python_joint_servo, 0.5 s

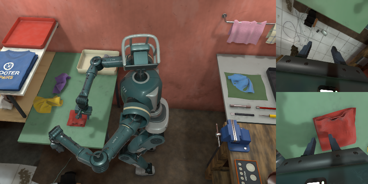R joints 81 5 -98 88 74 -80 -5, 433 55 828, 13 0 -99, 99 0 13, 43. L joints 105 66 -106 99 95 -86 -48, 458 361 942, 0 0 -100, -98 -18 0, 66. Torso joints 362. Base. Camera -42 918 2274, 6 -61 -79, -100 -8 -1
right.servo_j([1.410, 0.086, -1.710, 1.529, 1.286, -1.403, -0.079])
right.gripper.move(0.043)
left.servo_j([1.827, 1.144, -1.858, 1.720, 1.665, -1.500, -0.836])
left.gripper.move(0.066)
torso.move(0.362)
base.move(0.000, 0.000, 0.000)

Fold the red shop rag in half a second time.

right.servo_j([1.400, 0.074, -1.750, 1.504, 1.265, -1.364, -0.072])
right.gripper.move(0.032)
left.servo_j([1.826, 1.141, -1.857, 1.716, 1.667, -1.501, -0.838])
torso.move(0.361)
